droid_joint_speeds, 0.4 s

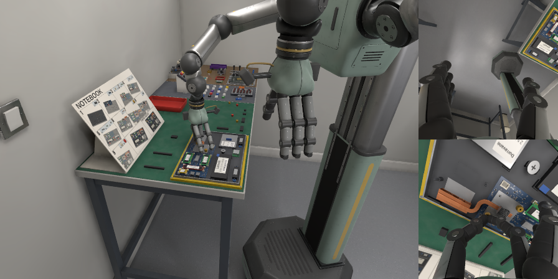R joints 71 28 -96 87 -74 -16 42, 506 -136 50, 0 0 -100, -27 96 0, 0, tips 0 -9 145, 23 91 138, 0 4 145, -23 91 138. L joints 150 65 -139 128 -84 22 -126, 395 362 360, 0 0 -100, 1 -100 0, 126, tips 0 76 145, 23 -74 147, 0 -74 147, -23 -74 147. Torso joints 889. Base. Camera 615 798 620, -14 -84 -52, -99 17 0

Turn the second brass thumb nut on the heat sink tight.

[0.00, 0.01, -0.01, 0.02, 0.01, -0.01, 2.11, 1.00, 0.000, 0.000, 0.000, 0.000, 0.000, 0.000, 0.000, 0.000, 0.000, 0.000, 0.000, 0.000, 0.00, 0.00, 0.00, 0.00, 0.00, 0.00, 0.00, 0.00, 0.000, 0.000, 0.000, 0.000, 0.000, 0.000, 0.000, 0.000, 0.000, 0.000, 0.000, 0.000, 0.000, 0.000, 0.000, 0.000]
